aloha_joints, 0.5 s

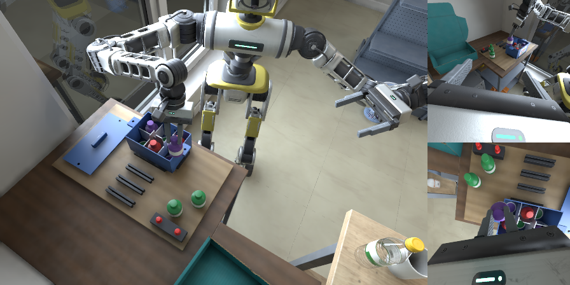R joints 91 48 -72 113 -99 97 61, 459 -180 201, 33 2 -94, 4 -100 -1, 22. L joints 23 59 22 105 -55 90 -47, 386 300 320, 32 -89 -32, -95 -28 -17, 110. Torso joints 406. Base. Camera 853 -41 837, -53 -3 -85, -13 99 5
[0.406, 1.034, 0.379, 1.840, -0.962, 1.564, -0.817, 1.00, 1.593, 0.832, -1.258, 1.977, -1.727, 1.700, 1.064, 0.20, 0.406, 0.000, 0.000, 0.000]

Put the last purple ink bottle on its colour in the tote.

[0.406, 1.035, 0.379, 1.841, -0.963, 1.564, -0.817, 1.00, 1.575, 0.954, -1.240, 2.048, -1.713, 1.702, 1.048, 0.11, 0.407, 0.000, 0.000, 0.000]
